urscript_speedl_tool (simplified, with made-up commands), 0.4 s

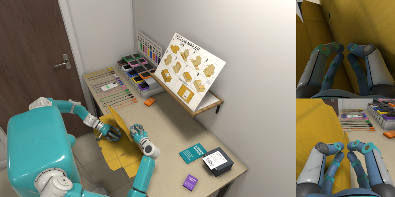R -88 897 775, -50 13 86, 65 71 27, 12, tips 0 -13 123, 13 0 123, 0 13 123, -13 0 124. L -194 1027 807, 83 49 -26, -55 62 -56, 13, tips 0 13 124, 12 0 123, 0 -13 123, -14 0 123. Base. Camera 1900, 0 65 76, 100 0 0

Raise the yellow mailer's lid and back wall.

right: speedl(in_tool([0.087, 0.071, 0.001, 0.00, -0.01, 0.65]), a=5)
right: rq_move(229)
right: set_thumb([0.000, 0.000, 0.000])
right: set_index([0.000, 0.000, 0.000])
right: set_middle([0.000, 0.000, 0.000])
right: set_ring([0.000, 0.000, 0.000])
left: speedl(in_tool([0.000, 0.000, 0.000, 0.00, 0.00, 0.00]), a=5)
left: rq_move(229)
left: set_thumb([0.000, 0.000, 0.000])
left: set_index([0.000, 0.000, 0.000])
left: set_middle([0.000, 0.000, 0.000])
left: set_ring([0.003, 0.000, 0.000])
set_base([0.000, 0.000, 0.000])
